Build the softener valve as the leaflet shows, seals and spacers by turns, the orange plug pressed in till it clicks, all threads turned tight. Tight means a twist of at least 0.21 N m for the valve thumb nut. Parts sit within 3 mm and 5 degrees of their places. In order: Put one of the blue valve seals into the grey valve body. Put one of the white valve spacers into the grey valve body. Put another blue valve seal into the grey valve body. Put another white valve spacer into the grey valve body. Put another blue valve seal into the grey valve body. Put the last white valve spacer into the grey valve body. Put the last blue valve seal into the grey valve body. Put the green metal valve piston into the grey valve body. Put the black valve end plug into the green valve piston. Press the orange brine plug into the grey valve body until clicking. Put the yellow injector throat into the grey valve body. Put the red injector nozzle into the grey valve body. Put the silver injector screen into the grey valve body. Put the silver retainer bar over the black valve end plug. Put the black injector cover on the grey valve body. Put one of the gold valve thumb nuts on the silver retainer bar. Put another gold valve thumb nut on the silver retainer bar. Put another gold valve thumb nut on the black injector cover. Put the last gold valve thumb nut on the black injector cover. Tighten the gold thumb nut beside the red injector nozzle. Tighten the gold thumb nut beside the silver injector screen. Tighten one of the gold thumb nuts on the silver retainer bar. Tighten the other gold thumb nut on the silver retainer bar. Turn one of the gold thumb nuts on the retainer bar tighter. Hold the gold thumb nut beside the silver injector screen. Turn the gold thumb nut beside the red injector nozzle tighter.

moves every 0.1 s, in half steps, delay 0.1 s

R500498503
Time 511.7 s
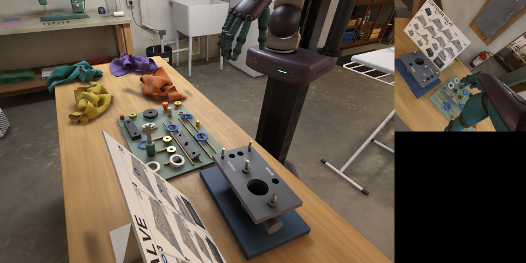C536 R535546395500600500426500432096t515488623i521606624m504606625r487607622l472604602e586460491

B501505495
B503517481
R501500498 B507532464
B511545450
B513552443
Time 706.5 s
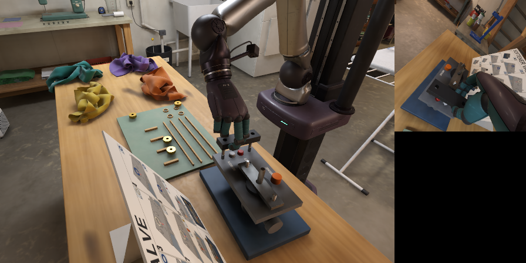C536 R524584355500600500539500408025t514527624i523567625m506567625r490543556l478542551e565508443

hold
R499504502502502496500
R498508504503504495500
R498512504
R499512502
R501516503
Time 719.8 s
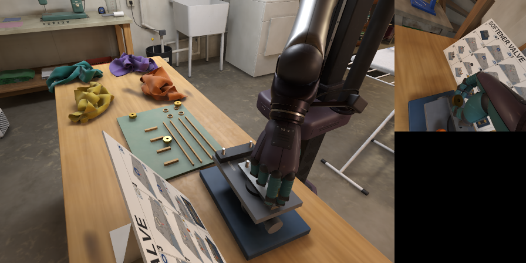C536 R542589320500600499463499407021t514527624i524564625m506563625r490543556l478542551e583509425

Rt500497500i500503500m500503500r500500499
Rt500497500i500503500m500503500
hold
Rt501500500i500503500m500503500r500499502l500499501
Rr500497503l501498505
Ri500501500r500498506l500499504
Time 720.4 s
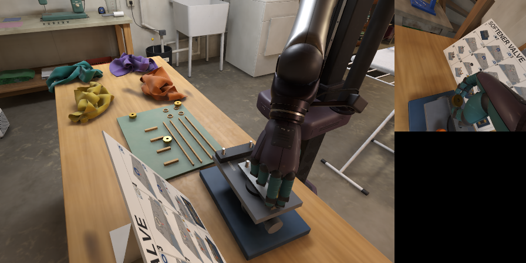C536 R542589320500600499463499407029t514524624i524568626m507568625r490542557l478541551e583509425

Rr500499504l501498504
Rl501499504
Rr500500502l501499504
Rr500500502
Rr500500502l500500502
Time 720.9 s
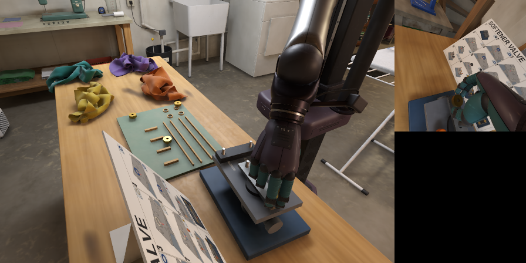C536 R542589320500600499463499407030t515525624i524569626m507569625r490540563l479539558e583509425

R501494503t500498500i500502500m500502500r500500502
R501470503r500500502
R496444507r500500502
R483422525
R464420545
R441446569
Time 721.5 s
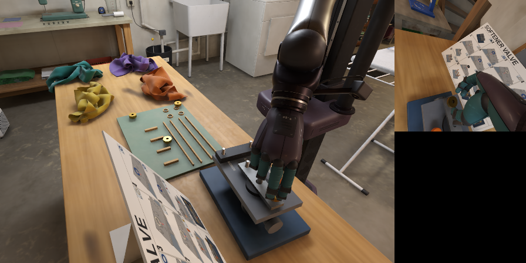C536 R541582321500600499463499407033t515523624i524571626m507571625r490540566l478539560e583508427

R425484585
R418516595
R417526597
R416528599
R416528599
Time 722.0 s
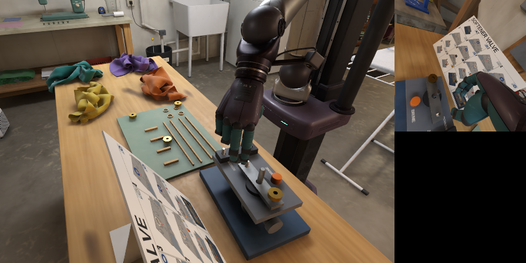C536 R525578339500600499463499407033t515523624i524571626m507571625r490540566l478539560e580504438

R416530599
R414528598
R415528596e477504515
R414530598
R417530597
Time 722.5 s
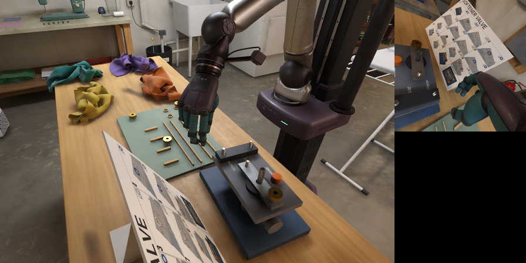C536 R506584360500600499463499407033t515523624i524571626m507571625r490540566l478539560e575504444

R416530599
R416528599
R416528599502500501500
R415530596
R415530596
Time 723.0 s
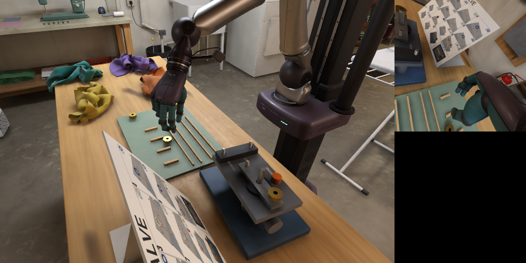C536 R487591382500600499463499407033t515523624i524571626m507571625r490540566l478539560e566507447

R415530596
R416528599
R416528599
R417528597
R417530597
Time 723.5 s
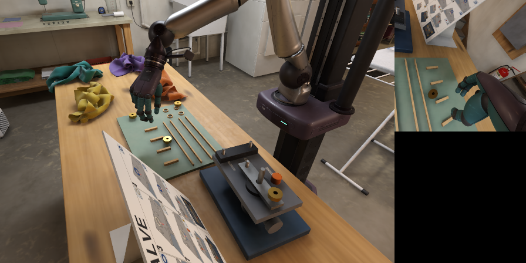C536 R470598401500600500463499407033t515523624i524571626m507571625r490540566l478539560e553512451

R418530595
R423530589e435548521
R432528580
R449528561
R462528544
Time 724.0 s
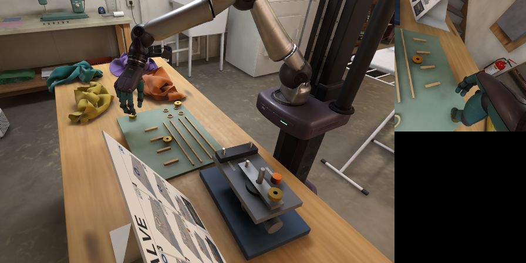C536 R450605423500600500463500407033t515523624i524571626m507571625r490540566l478539560e539522457

R481520524
R493510510
hold
hold
hold
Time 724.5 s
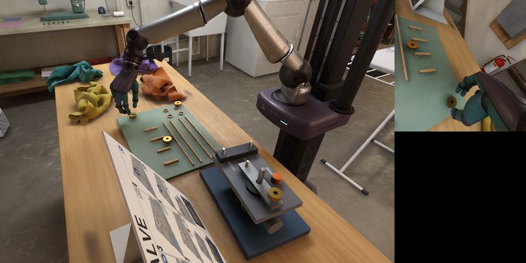C536 R444609429500600499463499407033t515523624i524571626m507571625r490540566l478539560e534526459

hold
hold
R503498499
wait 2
R504514500
R506530501
R506536501
R503530499
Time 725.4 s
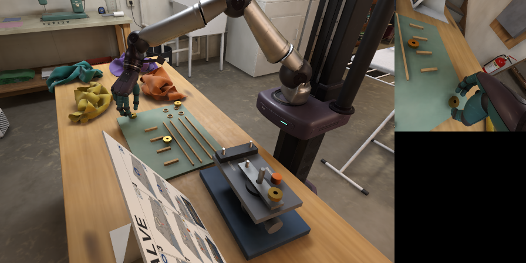C536 R445612429500600500463500407033t515523624i524571626m507571625r490540566l478539560e534527459

R503518499
R502508501
hold
hold
hold
Rt500505500i500494500m500495500
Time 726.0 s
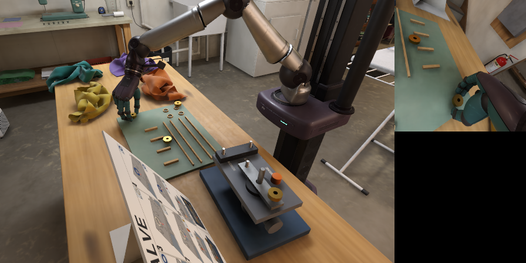C536 R445616429500600500463499407033t515523624i524571626m507571625r490540566l478539560e533528460

hold
Rt500505500i500493500m500495500
Rt500504500i500493500m500495500
Rt500499500i499498499m500495500
Rm500494500
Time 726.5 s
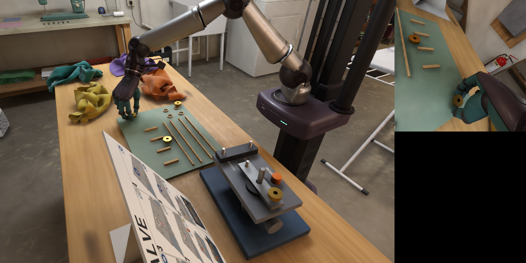C536 R445616429500600500463499407023t515527625i525565626m507565626r490540566l478539560e533528460

Rt501506499i499495499m499499499
Rt501512497i500493499m499499498r500500498l501500498
Rt501510498i500495499m500500499r500500497
Rt501510498i499495499m500498499l501500497
Ri499494498m500497499r500500497
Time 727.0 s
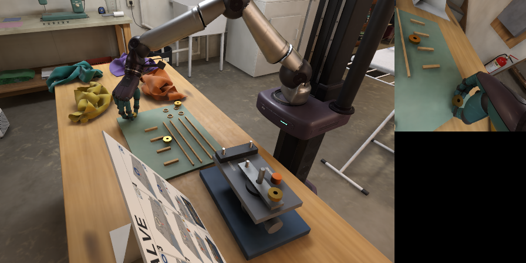C536 R445616429500600500463499407021t515527624i525563626m506564625r490540564l479539558e533528460

Rt501510498r500500497l501500497
hold
Rr500500497l500500498
R503496499m500496499l500500498
R508482493t501511498r500501497l500500498
R520464483t501511497i498493498l500501498
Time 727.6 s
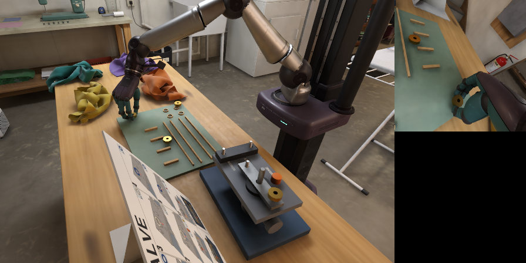C536 R445616429500600500463499407021t514527624i525563626m506564625r490540559l479539554e533528460

R541454463r500501498
R564452440
R579458424m500496498r500501499l500501499
R587460416501500498500t501512497
R591464414t501513497i499492498r499501499l500501499
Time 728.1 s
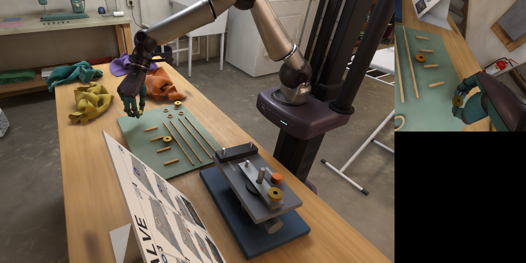C536 R455607419499600499463499407021t514527624i524563626m506563625r490541557l478540552e542519456

R591464414r499501499
R591466414
R591466414r500501500
R591466414
R590464416
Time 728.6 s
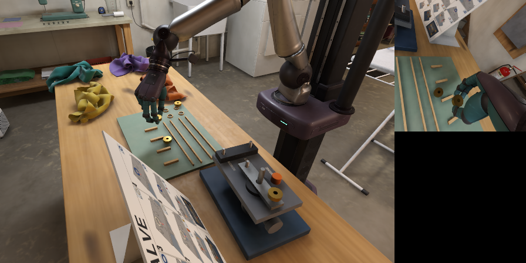C536 R473600402500600500463500407021t514528624i525563626m506564625r490542556l478541551e557510451

R588464415
R588464415
R591466414
R591466414
R590466416
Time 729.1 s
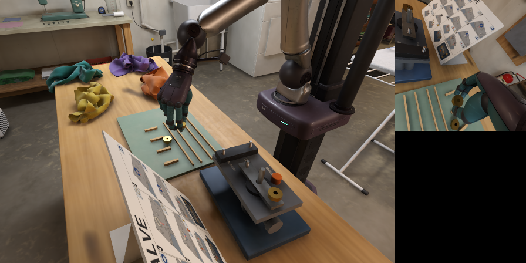C536 R494592380500600500463500407021t514528624i525563626m506564625r490543556l478541551e571505448

R590464416
R590464416
R590464416
R590466416
R586468418
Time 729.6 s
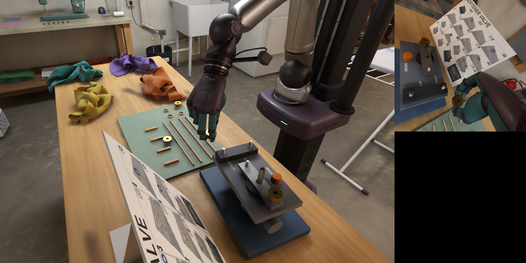C536 R514585361500600500463500407021t514528624i525563626m506564625r490543556l478541551e580503447

R581474424
R571486435
R550508454e512502477
R530524472
R514524489t503512497
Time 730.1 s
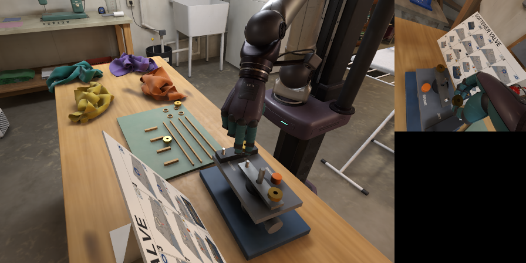C536 R530581345500600500463500407021t514528624i525563626m506564625r490543556l478541551e584503442

hold
hold
hold
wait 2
R498498504
R497498505
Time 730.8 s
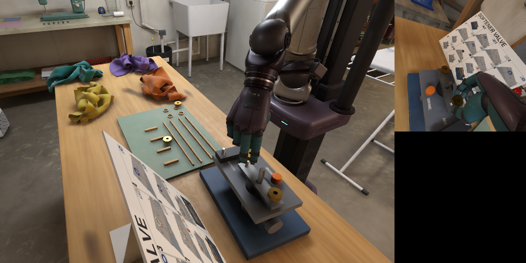C536 R533584343500600500463500407021t515528624i525563626m506563625r490543556l478541551e584503441

hold
Rt500513497
hold
hold
R501504503498500495500
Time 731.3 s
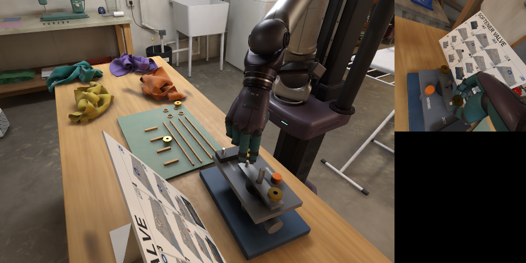C536 R533584343500600500463500407021t514528624i525563626m506563625r490543556l478541551e584503441

R498510504496500491500
R498514504496500491500
R498516504
R501516503
R501518503
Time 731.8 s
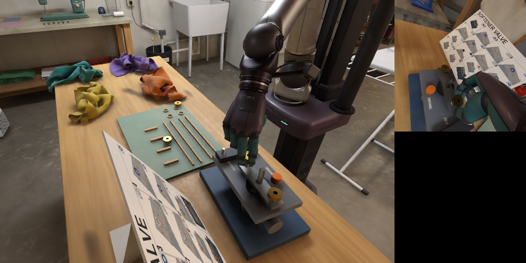C536 R532586343505600498463500407020t514528624i525563626m506564625r490543556l478541551e582503440

R501512503
hold
R501500503
hold
hold
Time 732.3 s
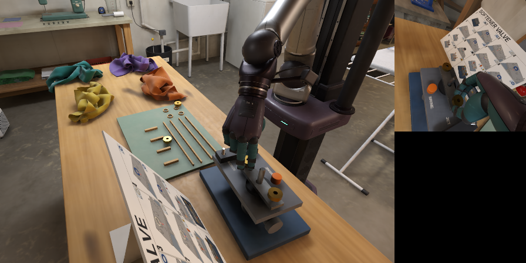C536 R532589343505600498463500407020t514528624i525563626m506564625r490543556l478541551e581504440

Rt502509498i498494498m500496499
Rt501503500i499498500m500499500
Rt500499500i500501500m500501500
Rt500497500i501503500m500503500
Rt500496500i500504500m500505500
Ri500503500
Rt500499500i500504500m500501500r500499502l500499501
Rt501501500i499502499r500497504l500499503
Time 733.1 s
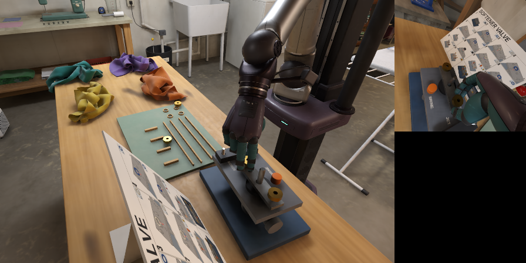C536 R532589343505600498463500407030t514524625i525568626m507569625r490543556l478541551e581504440

Ri499501499r500498506l501497504
Rr500499504l501499505
Ri500499500m500501500
Rr500500502l501500503
Rr500500502l500500502
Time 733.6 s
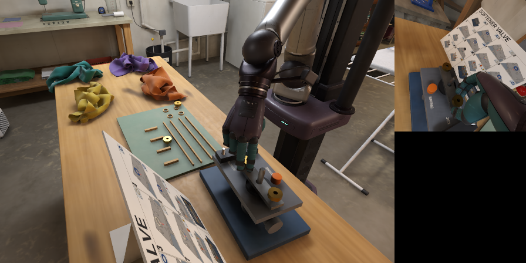C536 R532589343505600498463500407029t515525625i524569625m507568625r490540562l479539556e581504440

Rr500500502l500500502
R500494504t500498500i500502500m500502500r500500502
R496474512500504500500r500500502
R492454525500508500500
R477458558502520501500
R463478591502530501500
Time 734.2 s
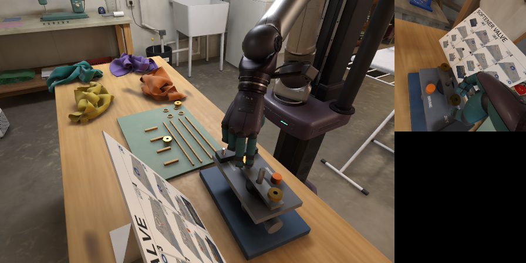C536 R532586344505600498461500408033t515523625i524570625m507571625r490540566l478539559e583503441

R451502614502538501500
R449516622502542501500
R449522622502542501500
R449524622502542501500
R448524624502542501500
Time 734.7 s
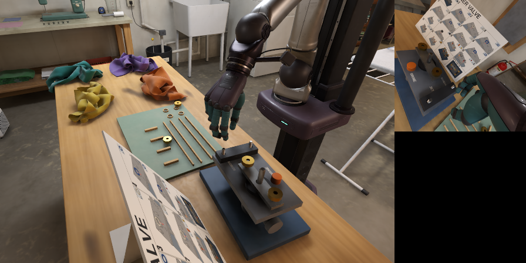C536 R522586367504600498437501422033t515523625i524571625m507571625r490540566l478539559e590500452

R448524624502542501500
R449522622502542501500
R449524622502542501500
R447524621504542502500
R447524621504542502500
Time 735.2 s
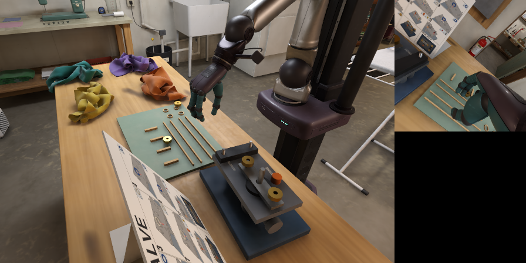C536 R510591394503600497415501447033t515523625i524571625m507571625r490540566l478539559e595500459

R447522621502540501500
R449524622502540501500
R449524622502542501500
R449524622504542502500
R449524622504542502500
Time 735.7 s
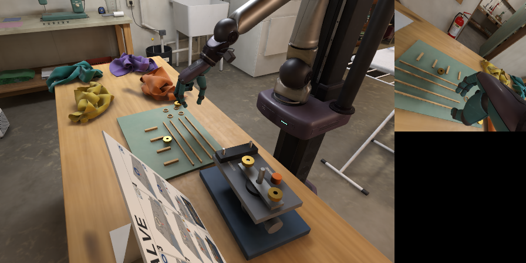C536 R498597421502600498403501476033t515523625i524571625m507571625r490540566l478539559e595500459

R448524620504542502500
R453528611502542501500
R460534596502540501500
R472542569502534501500
R484544541501526503500
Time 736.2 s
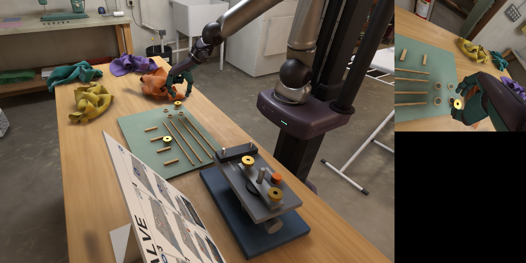C536 R488602444501600499400501505033t515523625i524571625m507571625r490540566l478539559e587500454

R491532518501516503500
hold
hold
hold
hold
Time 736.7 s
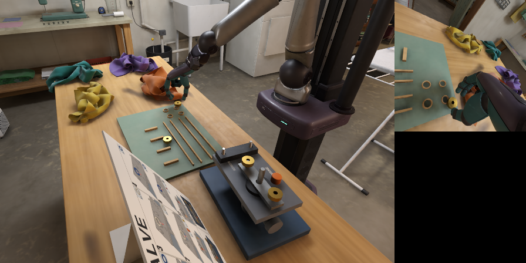C536 R485609452500600500402500521033t515523625i524571625m507571625r490540566l478539559e581502449

hold
hold
R503500499
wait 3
R503516504
R503530504
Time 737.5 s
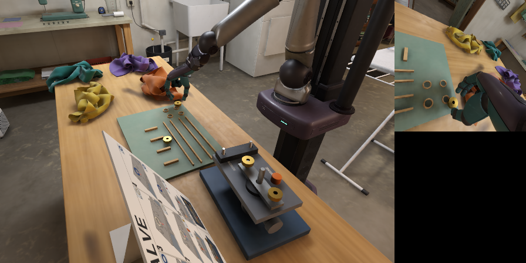C536 R485609451500600500402500520033t515523625i524571625m507571625r490540566l478539559e581502449

R503536504
R502530501
R502518501
hold
hold
